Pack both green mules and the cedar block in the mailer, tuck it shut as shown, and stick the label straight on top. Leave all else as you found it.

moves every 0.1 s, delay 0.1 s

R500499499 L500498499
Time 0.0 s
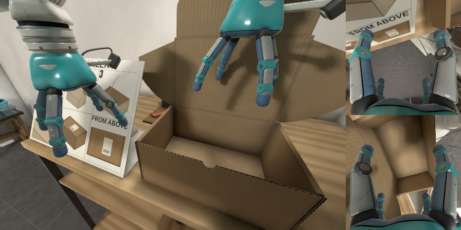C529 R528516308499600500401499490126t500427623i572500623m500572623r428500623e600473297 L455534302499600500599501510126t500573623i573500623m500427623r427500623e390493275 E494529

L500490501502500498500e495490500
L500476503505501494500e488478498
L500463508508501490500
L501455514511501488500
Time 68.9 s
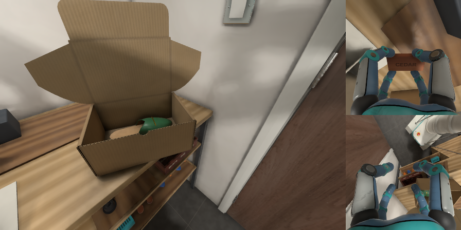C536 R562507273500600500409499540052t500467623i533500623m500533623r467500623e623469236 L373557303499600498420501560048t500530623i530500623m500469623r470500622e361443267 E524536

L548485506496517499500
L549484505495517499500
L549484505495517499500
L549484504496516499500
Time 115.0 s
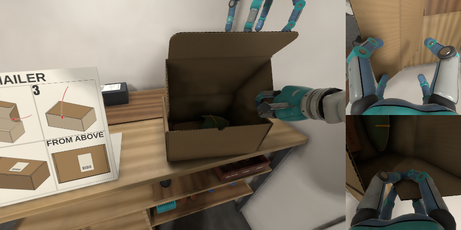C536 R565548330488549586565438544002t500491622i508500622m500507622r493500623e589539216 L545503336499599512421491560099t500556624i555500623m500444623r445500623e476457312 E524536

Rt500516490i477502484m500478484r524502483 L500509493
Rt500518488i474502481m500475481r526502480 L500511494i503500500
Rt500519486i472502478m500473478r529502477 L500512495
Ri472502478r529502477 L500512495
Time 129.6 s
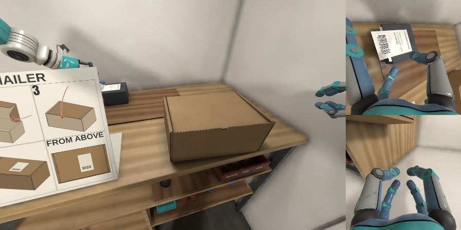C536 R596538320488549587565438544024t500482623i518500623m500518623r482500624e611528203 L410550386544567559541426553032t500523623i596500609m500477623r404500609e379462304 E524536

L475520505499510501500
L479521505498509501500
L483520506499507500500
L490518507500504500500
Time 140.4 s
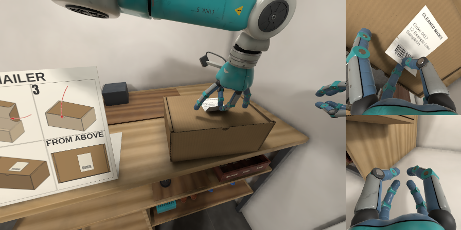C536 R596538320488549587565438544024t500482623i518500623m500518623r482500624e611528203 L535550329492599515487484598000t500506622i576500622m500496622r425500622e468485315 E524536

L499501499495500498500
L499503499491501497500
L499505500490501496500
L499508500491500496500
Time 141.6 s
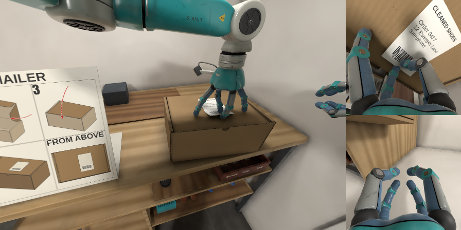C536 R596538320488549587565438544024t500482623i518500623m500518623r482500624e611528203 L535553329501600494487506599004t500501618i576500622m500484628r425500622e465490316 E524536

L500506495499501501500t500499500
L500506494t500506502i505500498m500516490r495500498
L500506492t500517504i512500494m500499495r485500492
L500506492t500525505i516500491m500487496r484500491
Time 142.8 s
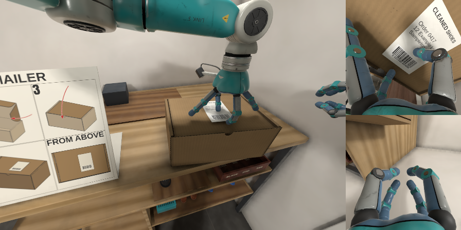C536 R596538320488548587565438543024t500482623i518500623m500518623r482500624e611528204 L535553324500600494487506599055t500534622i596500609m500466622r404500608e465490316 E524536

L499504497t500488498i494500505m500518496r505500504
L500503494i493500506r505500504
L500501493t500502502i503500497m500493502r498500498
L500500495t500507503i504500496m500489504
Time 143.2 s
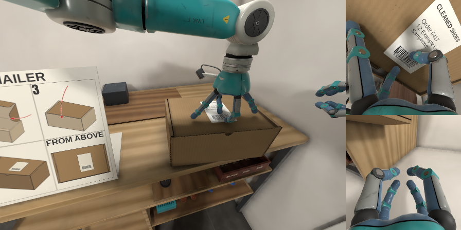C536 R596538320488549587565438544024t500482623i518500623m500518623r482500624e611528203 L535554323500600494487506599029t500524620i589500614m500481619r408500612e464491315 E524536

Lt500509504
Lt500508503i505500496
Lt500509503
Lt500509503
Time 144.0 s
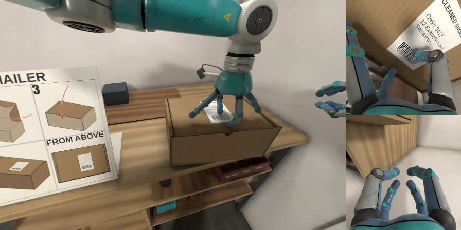C536 R596538320488549587565438544024t500482623i518500623m500518623r482500624e611528203 L535553321500600493488507599048t500532624i596500608m500471623r404500609e464490316 E524536

L499482504t500500499
L497486514506501500500t500495498
L495494523511502500500t500494498
L496504519508502500500
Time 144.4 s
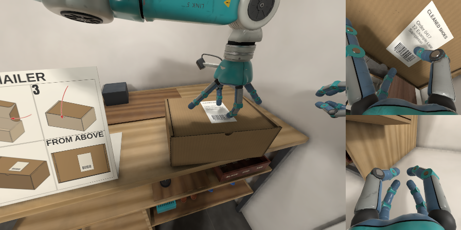C536 R596538320488549587565438544024t500482623i518500623m500518623r482500624e611528203 L535548326500600499488501599049t500533624i596500608m500471623r403500608e463487317 E524536

L498512511
L499516504
L500515500
L500508499
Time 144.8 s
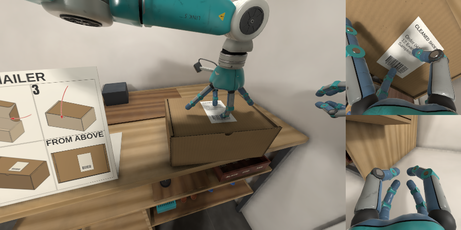C536 R596538320488549587565438544024t500482623i518500623m500518623r482500624e611528203 L534553331500600503490497599047t500530623i596500608m500471623r404500608e463488317 E524536

L500502499
L500495499
L499488501
L498489514500500500500
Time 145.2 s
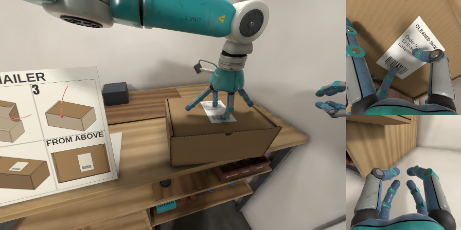C536 R596538320488549587565438544024t500482623i518500623m500518623r482500624e611528203 L534553331500600504490496599046t500530623i596500608m500471623r404500608e463489316 E524536

L497497524
L498506518
L499510506
L499507499
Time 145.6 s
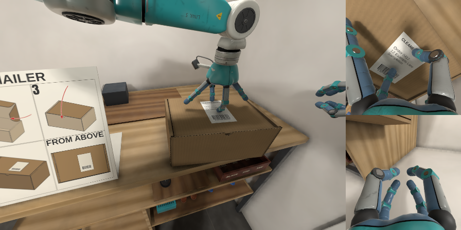C536 R596538320488549587565438544024t500482623i518500623m500518623r482500624e611528203 L533553338500600503490497599046t500530623i596500608m500470623r404500608e465487316 E524536

L499502498
L499495499
L499486499t500499500
L500473497
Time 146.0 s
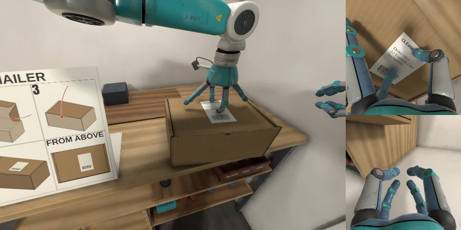C536 R596538320488549587565438544024t500482623i518500623m500518623r482500624e611528203 L533552338500600504490496599046t500530623i596500608m500471623r404500608e465488316 E524536

L500464493
L501459487
L502457481
L503456477
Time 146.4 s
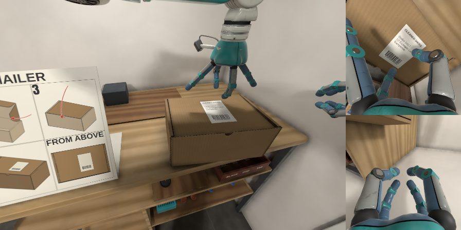C536 R596538320488549587565438544024t500482623i518500623m500518623r482500624e611528203 L534537334500600504490496599046t500530623i596500608m500471623r404500608e463481318 E524536

L502458476
L502463478
L502470482e504491499
L501483490e503497499
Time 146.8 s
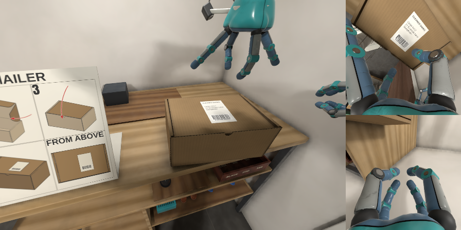C536 R596538320488549587565438544024t500482623i518500623m500518623r482500624e611528203 L535520325500600504490496599046t500530623i596500608m500471623r404500608e463472320 E524536

Le500497500
hold
hold
R502495492t500496500i504500500m500504500r496500500 L496492498t500504500m500496500
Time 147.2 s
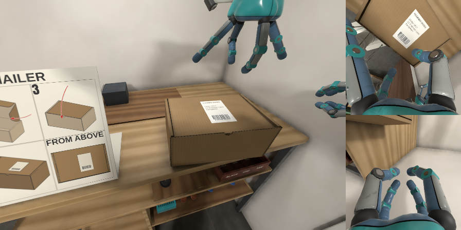C536 R596538320488549587565438544024t500482623i518500623m500518623r482500624e611528203 L535518323500600504490496599046t500530623i596500608m500471623r404500608e463470319 E524536

R503492484t500488500i512500500m500512500r488500500 L493485497t500512500m500487500
R504491480t500480500i520500500m500520500r480500500 L492482497t500516500m500484500
R504491481t500483500i518500500m500518500r482500500 L492483497
R505491481 L492484497
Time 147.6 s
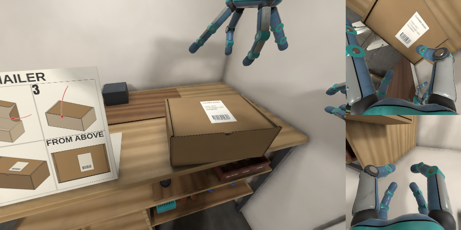C536 R598536314488549587565438543050t500467624i531500624m500531623r469500624e613528199 L532512322500600504490496599070t500542623i596500608m500459623r404500608e461468320 E524536

R505491481r494500499 L493485497
R504492482 L496490498m500498500
R504493484
R502495490
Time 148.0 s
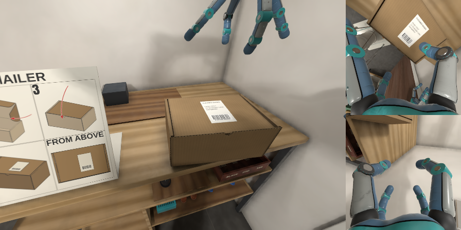C536 R600532306488548587565438543065t500461623i539500624m500539623r461500623e616526191 L530508322500600504489496599078t500546623i596500608m500454623r404500608e459465321 E524536

hold
hold
R500498500
hold
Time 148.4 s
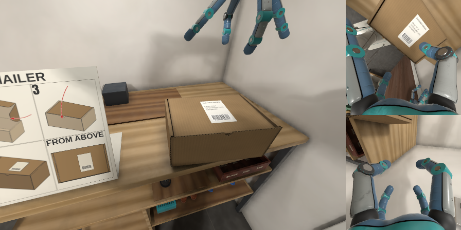C536 R600532304488549587565438544065t500461623i539500624m500539623r461500623e617525189 L530508322500600504490496599079t500546623i596500608m500454623r404500608e459465321 E524536

hold
hold
hold
hold
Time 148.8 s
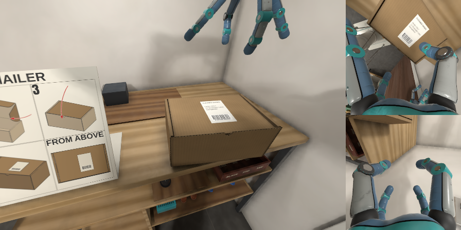C536 R600532304488549587565438544065t500461623i539500624m500539623r461500623e617525189 L530508322500600504490496599079t500546623i596500608m500454623r404500608e459465321 E524536

hold
hold
hold
hold
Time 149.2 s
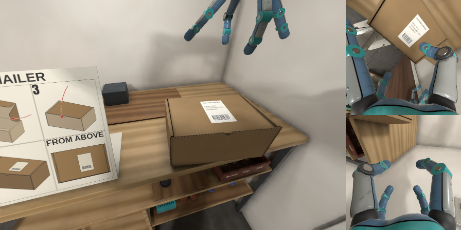C536 R600532304488549587565438544065t500461623i539500624m500539623r461500623e617525189 L530508322500600504490496599079t500546623i596500608m500454623r404500608e459465321 E524536

done
